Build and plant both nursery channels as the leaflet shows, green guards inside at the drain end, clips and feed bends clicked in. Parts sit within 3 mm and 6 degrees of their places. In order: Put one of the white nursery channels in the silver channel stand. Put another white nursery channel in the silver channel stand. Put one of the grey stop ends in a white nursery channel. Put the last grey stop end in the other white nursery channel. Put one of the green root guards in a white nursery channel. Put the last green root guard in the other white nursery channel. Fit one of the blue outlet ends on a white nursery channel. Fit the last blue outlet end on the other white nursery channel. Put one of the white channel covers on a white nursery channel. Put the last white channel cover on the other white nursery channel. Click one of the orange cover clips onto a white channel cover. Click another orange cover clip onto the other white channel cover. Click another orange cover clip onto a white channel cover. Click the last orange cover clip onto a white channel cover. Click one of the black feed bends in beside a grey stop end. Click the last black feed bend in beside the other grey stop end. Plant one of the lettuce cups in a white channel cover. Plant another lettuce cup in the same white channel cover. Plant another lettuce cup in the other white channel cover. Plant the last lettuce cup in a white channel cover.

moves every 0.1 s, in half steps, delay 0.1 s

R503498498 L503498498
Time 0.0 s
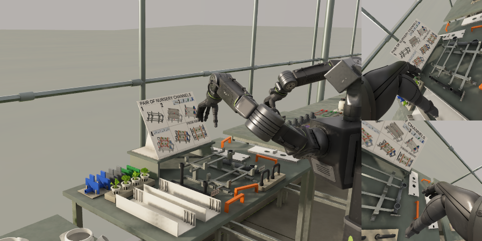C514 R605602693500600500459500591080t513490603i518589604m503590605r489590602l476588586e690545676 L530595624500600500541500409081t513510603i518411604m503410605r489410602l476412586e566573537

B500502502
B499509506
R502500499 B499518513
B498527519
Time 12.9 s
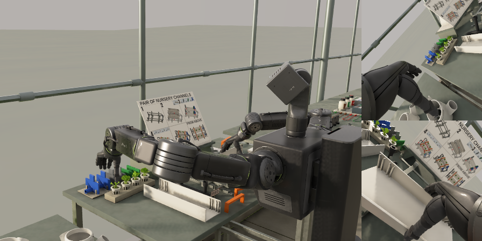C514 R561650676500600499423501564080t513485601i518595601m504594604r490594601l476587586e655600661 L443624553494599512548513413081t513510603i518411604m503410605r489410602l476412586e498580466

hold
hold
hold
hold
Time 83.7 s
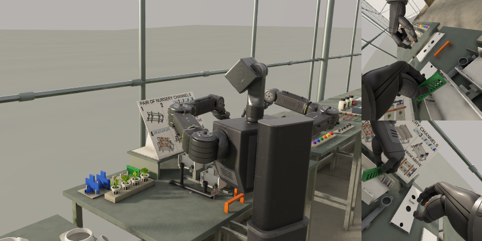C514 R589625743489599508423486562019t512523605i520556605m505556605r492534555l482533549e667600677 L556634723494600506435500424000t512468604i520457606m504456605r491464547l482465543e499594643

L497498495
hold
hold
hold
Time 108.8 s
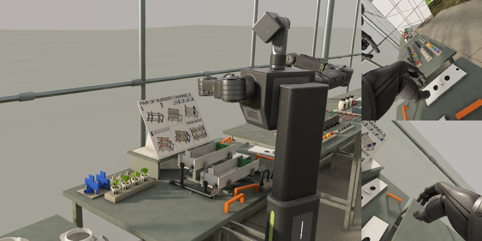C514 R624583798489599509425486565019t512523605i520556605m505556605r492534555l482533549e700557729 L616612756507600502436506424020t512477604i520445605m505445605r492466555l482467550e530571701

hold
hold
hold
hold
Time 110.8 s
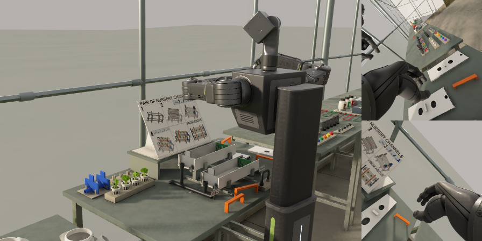C514 R589583789488599507415486551019t512523605i520556605m505556605r492534555l482533549e675558734 L588612746506600503449506414020t512477604i520445605m505445605r492466555l482467550e514571678

hold
hold
hold
hold
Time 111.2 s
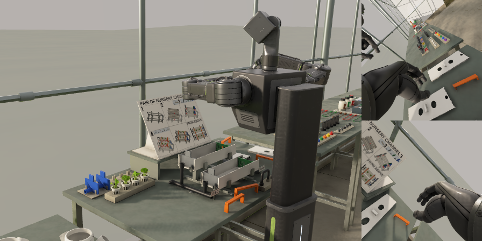C514 R588582788488599507415486551019t512523605i520556605m505556605r492534555l482533549e675557734 L587612745506600504449506414020t512477604i520445605m505445605r492466555l482467550e513571677

hold
hold
hold
L469502478500498500500t500501500i500499500m500499500
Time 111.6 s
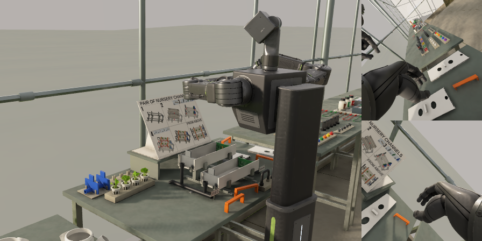C514 R589583789488599507415486551019t512523605i520556605m505556605r492534555l482533549e675557734 L588612746506600503449506414020t512477604i520445605m505445605r492466555l482467550e513571678

L440506460500496500500
L402512439500488500500m500499500
L374514424500478500500
L354516413500464500500e383510405
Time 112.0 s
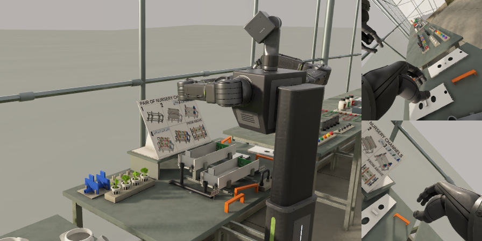C514 R589582789488599507415486551019t512523605i520556605m505556605r492534555l482533549e675557734 L580613741506600504452506413021t512478604i520444605m505444605r492466555l482467550e505572673

L348516409498452501500e390506396
L350516408498440501500
L355516410496430502500
L357518414496424502500e432500398
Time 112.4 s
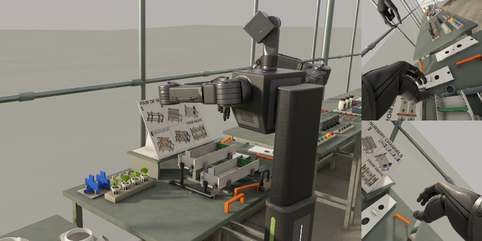C514 R588582788488599507415486551019t512523605i520556605m505556605r492534555l482533549e675557734 L555616727505600505475506404022t512478604i520444605m505443605r492466555l482467550e486574656

L358518416496422502500e443464407
L358518416496422502500e448436411
L357514414496420502500e458414418
L359514413496420502500e468406422
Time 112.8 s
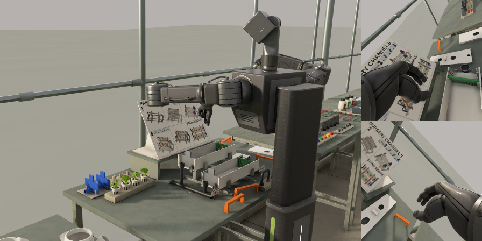C514 R589582788488599507415486551019t512523605i520556605m505556605r492534555l482533549e675558734 L531619713503600505518505402022t512478604i520444605m505443605r492466555l482467550e475571639

L359514415496420502500e480410430
R501498497 L358516416496420502500e488414434
L356516416496420502500e488442427
L356514416498420501500e491470426
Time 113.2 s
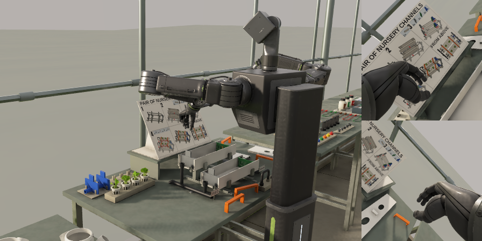C514 R589582788488599507415486551019t512523605i520556605m505556605r492534555l482533549e675558734 L507622699500600504560503420022t512478604i520444605m505443605r492466555l482467550e470556626

L357514414498420501500e491482426
L357516414498420501500e495490431
L357516414496420500500e496498432
L358516416496420500500e498508442
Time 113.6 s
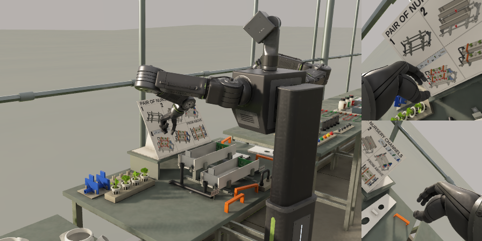C514 R589582789488599507415486551019t512523605i520556605m505556605r492534555l482533549e675557734 L483625686499600503589502455022t512478604i520444605m505443605r492466555l482467550e469552613

L358516416497420499500e500508448
L358516416498420501500e501498461
L357516414498420501500e502498473
L357514414498420501500e501500487
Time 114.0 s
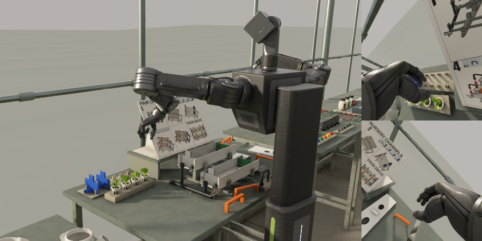C514 R589583788488599507415486551019t512523605i520556605m505556605r492534555l482533549e675558734 L459628672500600501600500499022t512478604i520444605m505443605r492466555l482467550e469553603

L357516414498422501500e499506498
L355522414498424501500e498516505
L355530414500426500500e496522521
L355544414500434500500e495536530
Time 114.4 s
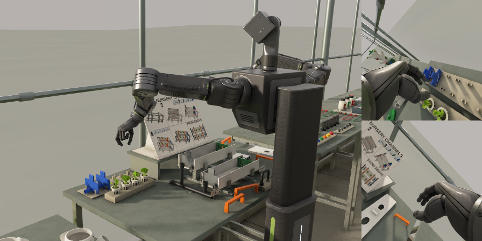C514 R588582788488599507415486551019t512523605i520556605m505556605r492534555l482533549e675558734 L432632657500600500588500548022t512478604i520444605m505443605r492466555l482467550e468555601

L363558418500444500500e494550543
L383574429499460503500
L410586444499472503500
L443588465
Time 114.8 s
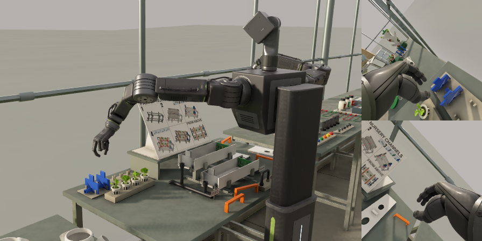C514 R588582788488599507415486551019t512523605i520556605m505556605r492534555l482533549e675558734 L412641645502600500571499571022t512478604i520444605m505443605r492466555l482467550e468561607

L470582480
L488562492502498504500
L496542495
L499522498
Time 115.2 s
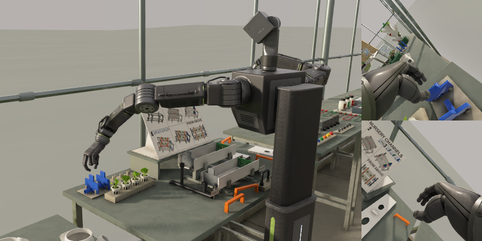C514 R588582788488599507415486551019t512523605i520556605m505556605r492534555l482533549e675558734 L404656640501600500566499575022t512478604i520444605m505443605r492466555l482467550e469573615

hold
hold
hold
hold
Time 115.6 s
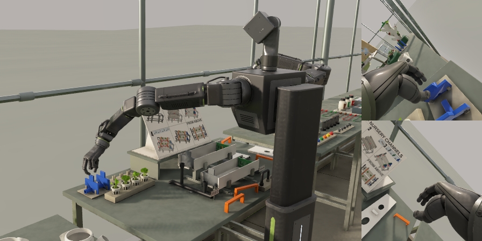C514 R588582788488599507415486551019t512523605i520556605m505556605r492534555l482533549e675558734 L404658640500600500566500575022t512478604i520444605m505443605r492466555l482467550e469574615

L499522498500498500500
L499544498
L499550498
L499540498498500501500
L501522497
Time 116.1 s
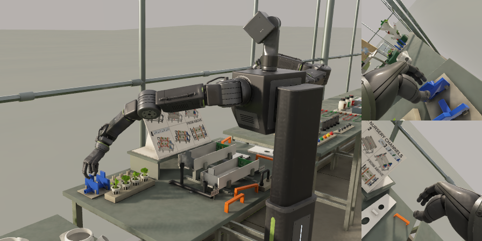C514 R588582788488599507415486551019t512523605i520556605m505556605r492534555l482533549e675558734 L404663640500600500565500576022t512478604i520444605m505443605r492466555l482467550e470578618

hold
hold
hold
hold
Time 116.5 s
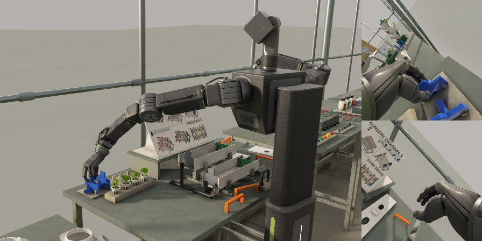C514 R588582788488599507415486551019t512523605i520556605m505556605r492534555l482533549e675558734 L404666640500600499565500576022t512478604i520444605m505443605r492466555l482467550e471581620

hold
Lt500495500i500505500m500505500
hold
Lt500495500i500506500m500506500
Lt500496500i500506500m500506500
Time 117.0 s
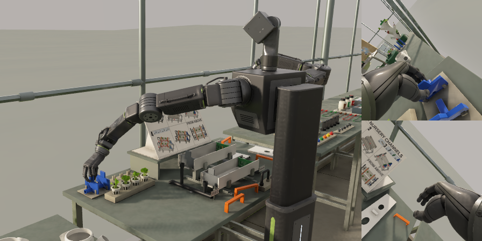C514 R588582788488599507415486551019t512523605i520556605m505556605r492534555l482533549e675558734 L404666640500600499565500576013t512474604i520448606m505448606r492466555l482467550e471581620

Lt500496500i500506500m500506500
Lt500496500i500506500m500506500
Lt500496500i500506500m500506500
Lt501497499i499502499m500502499
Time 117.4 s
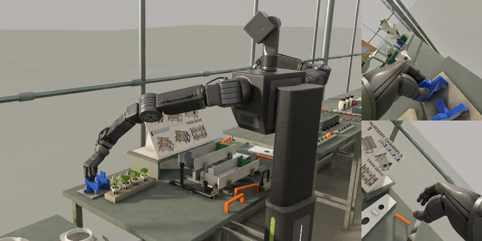C514 R588582788488599507415486551019t512523605i520556605m505556605r492534555l482533549e675558734 L404666640500600499565500576003t512471605i520455606m505455606r492466555l482467550e471581620

Lt501491497i499504498m500503497r500500499l501500499
L502500499t502485494i498505497m499505496r500500497l501500498
Lt502485494i498507497m499506496
Lt502485495i498508497m499507497r500500498l501500498
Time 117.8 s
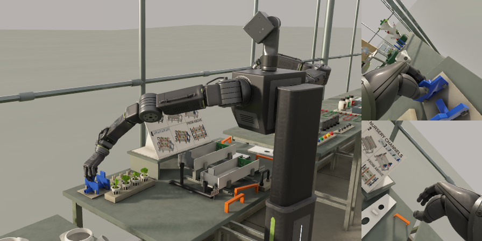C514 R588582788488599507415486551019t512523605i520556605m505556605r492534555l482533549e675558734 L404666640500600499565500576001t512469604i520455605m505455605r492466553l482467548e471581620

Lr500500498l500500498
Lr500500498
Lr500500498l500500498
hold
L501496497t501486494r500500498l500499498
L501480497
L501458497
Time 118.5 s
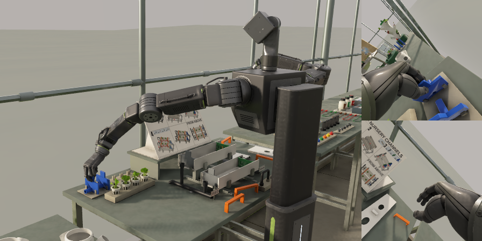C514 R588582788488599507415486551019t512523605i520556605m505556605r492534555l482533549e675558734 L404666640500600499565500576001t512469604i520455606m504455605r492466550l482467545e471581620

L504430498t502486495r500499499l500499499
L506406500500504500500
L512380504502510499500
L521364509502518499500r499499499
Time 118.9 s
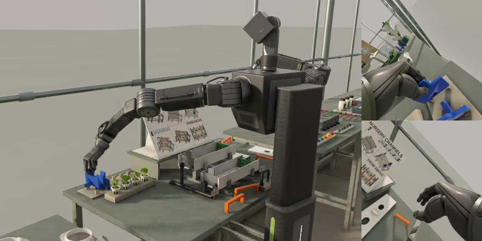C514 R588582788488599507415486551019t512523605i520556605m505556605r492534555l482533549e675558734 L404657640500600499566501576001t512469604i520455606m504455605r492465548l482465543e469574615

L537372517502524499500
L555396529500530500500
L586432547501538502500e506456450
L612462562501550502500
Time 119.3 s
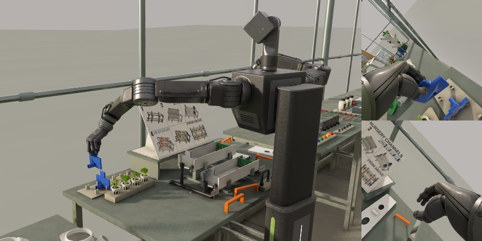C514 R588582788488599507415486551019t512523605i520556605m505556605r492534555l482533549e675558734 L409636643500600500574500567001t512469604i520455606m504455605r491465548l482465543e468562602

L633480571502562499500
L642486574502572499500
L647486574502576499500e504490479
L648486571502578499500e503490490
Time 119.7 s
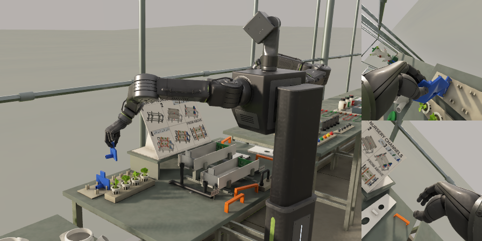C514 R588582788488599507415486551019t512523605i520556605m505556605r492534555l482533549e675558734 L432630656498600501594501534001t512469604i520455606m504455605r491465547l482465543e469557594

L647486570504578498500e501490497
L649488569503580497500e499490507
L650488566503580497500
L651488564503580497500
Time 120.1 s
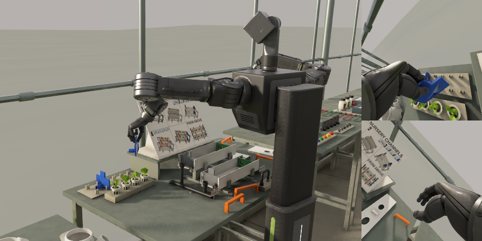C514 R588582788488599507415486551019t512523605i520556605m505556605r492534555l482533549e675558734 L453628667499600503600501495001t512469604i520455606m504455605r491465547l482465543e469556594

L652488561503580497500e496488543
L654488560503580497500
L653486558501580497500
L655488556501580497500e496486571
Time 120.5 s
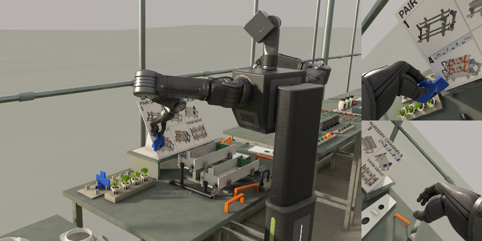C514 R588582788488599507415486551019t512523605i520556605m505556605r492534555l482533549e675557734 L478626677501600504587501451001t512469604i520455606m504455605r491465547l482465543e469554600

L656488553500580496500e501484582
L655488551502580495500e506480588
L656486549502580495500e515480600
L657486546502580495500e522480606
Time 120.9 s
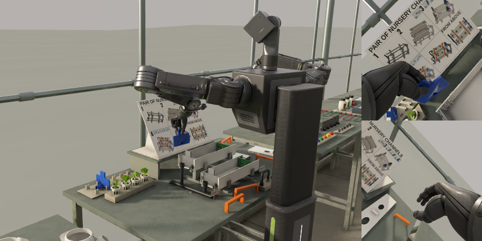C514 R588582789488599507415486551019t512523605i520556605m505556605r492534555l482533549e675557734 L504624687504600503557500418001t512469604i520455606m504455605r491465547l482465543e469552613

L658488543500580496500e528482612
L660488543500580496500e537482617
L659488541500580496500e548480619
L660486538500578496500e557478617
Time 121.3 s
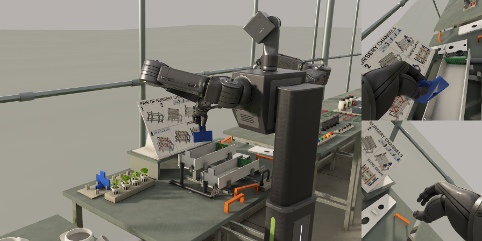C514 R589582789488599507415486551019t512523605i520556605m505556605r492534555l482533549e675558734 L530622695506600501514500401001t512469604i520455606m504455605r491465547l482465543e473548631

L662486538500578494500e569476617
L663486535498576494500e584472617
L660486532500570496500e592472609
L649490526500560496500t501486495m500508496r500499499e598476598
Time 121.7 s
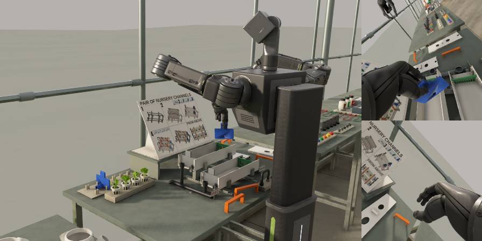C514 R589582789488599507415486551019t512523605i520556605m505556605r492534555l482533549e675558734 L557619701508600497470499405001t512469604i520455606m504455605r491465547l482465543e484543651

L629506521500546496500e589498585
L608528516498534496500
L578564511501526497500
L552592507501520497500e532598547
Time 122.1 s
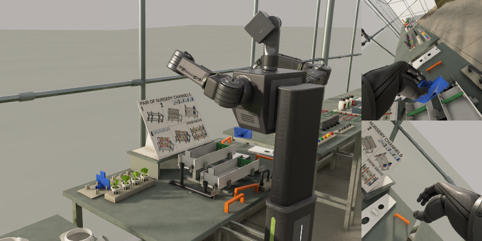C514 R589582789488599507415486551019t512523605i520556605m505556605r492534555l482533549e675557734 L579620706507600494443499418001t512469604i520455605m504455605r491464547l482465543e500541666

L529602503501514497500e512618530
L514592498
L507568497
L503546497e497558499
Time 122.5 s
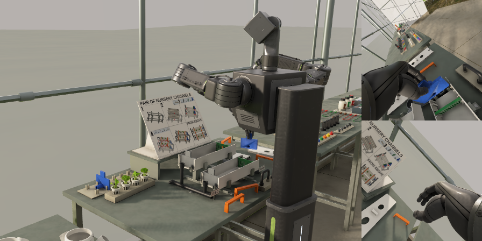C514 R589583789488599507415486551019t512523605i520556605m505556605r492534555l482533549e675558734 L586635707508599493436500423001t512469604i520455605m504455605r491464547l482465543e503557672

L503524497e497534499
Le497516499
hold
hold
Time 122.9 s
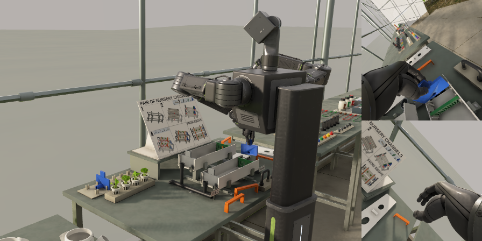C514 R589583789488599507415486551019t512523605i520556605m505556605r492534555l482533549e675558734 L587641707508599493435500424001t512469604i520455605m504455605r491464547l482465543e503565672

hold
hold
L501502493505500496500
L501506491510498492500
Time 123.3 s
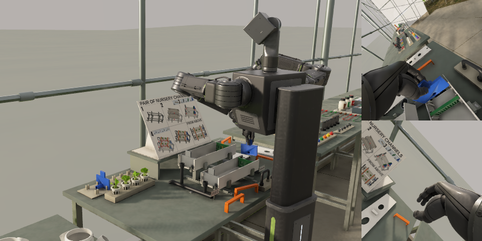C514 R589582789488599507415486551019t512523605i520556605m505556605r492534555l482533549e675558734 L586641707508599493435500424001t512469604i520455605m504455605r491464547l482465543e503565672

L501510491510498492500
L500510494
L500512496
L501514497
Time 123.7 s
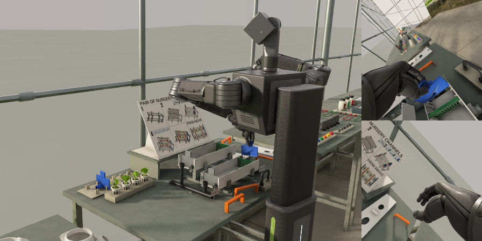C514 R588582789488599507415486551019t512523605i520556605m505556605r492534555l482533549e675558734 L587643706512599498436506423001t512469604i520455605m504455605r491464547l482465543e500571670

L501514497
L499512498
L496510500
L494508500502500499500
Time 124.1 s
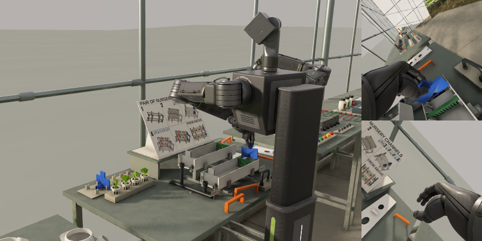C514 R589583789488599507415486551019t512523605i520556605m505556605r492534555l482533549e675558734 L587646706512599498436506423001t512469604i520455605m504455605r491464547l482465543e500573670

L497510499506500504500
L502512495507500508500
hold
L503504497504500505500
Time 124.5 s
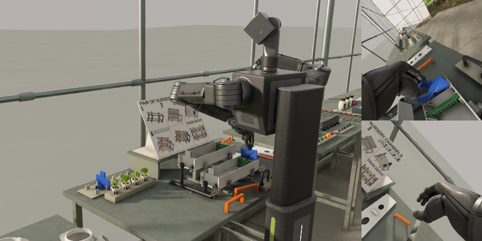C514 R589582789488599507415486551019t512523605i520556605m505556605r492534555l482533549e675558734 L587648706509600501436506423001t512469604i520455605m504455605r491464547l482465543e501576670

hold
hold
L498498496
hold
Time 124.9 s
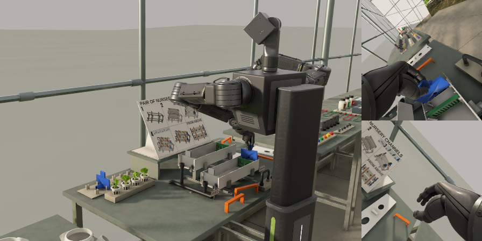C514 R589582789488599507415486551019t512523605i520556605m505556605r492534555l482533549e675558734 L587648707508600501436506424001t512469604i520455605m504455605r491464547l482465543e501576670

L500504496503500503500
L504512494507500508500
L507522491510500509500
L507532491507500508500e509546494
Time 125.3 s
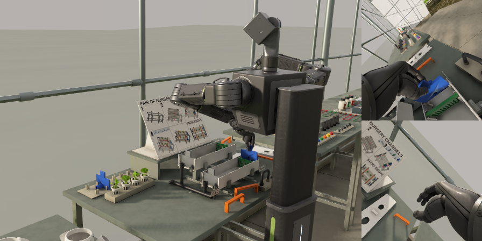C514 R589582789488599507415486551019t512523605i520556605m505556605r492534555l482533549e675558734 L587649706506600504436507424001t512469604i520455605m504455605r491464547l482465543e501577670

L504538494e506554489
L500544496e504558483
L498536496e502548484
L498522496
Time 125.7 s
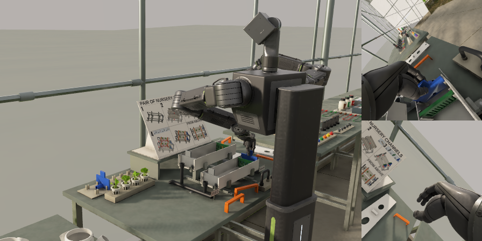C514 R589582789488599507415486551019t512523605i520556605m505556605r492534555l482533549e674558734 L587656706503600506436507424001t512469604i520455605m504455605r491464547l482465543e502585668

hold
L501502497
hold
hold
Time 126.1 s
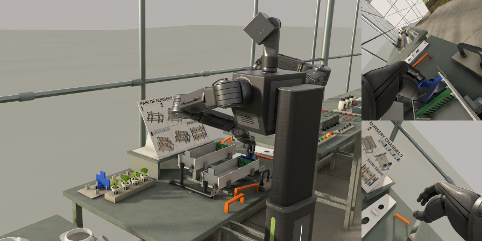C514 R589582789488599507415486551019t512523605i520556605m505556605r492534555l482533549e675558734 L587658706503600506436507424001t512469604i520455605m504455605r491464547l482465543e502589667

L498498496t501489496i499506497m500505497
Lt500496499i500502499m500502499
Lt500501500i500499500m500499500
Lt500501500i499499500m500499500
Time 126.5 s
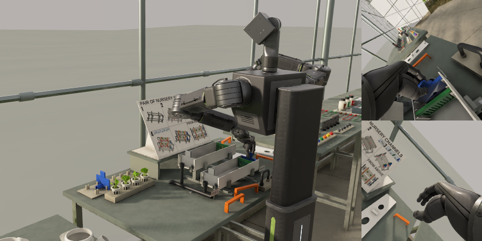C514 R589582789488599507415486551019t512523605i520556605m505556605r492534555l482533549e675558734 L587658706503600506436507424002t512470604i520455605m504454605r491464547l482465543e502589667

Lt500502500i499498500m500498500
Lt500502500i500498500m500498500
Lt500505500i500493500m500493500r500501501l500500501
Lt501506500i500492500m500492500l500501503
Lt501504500r500502505
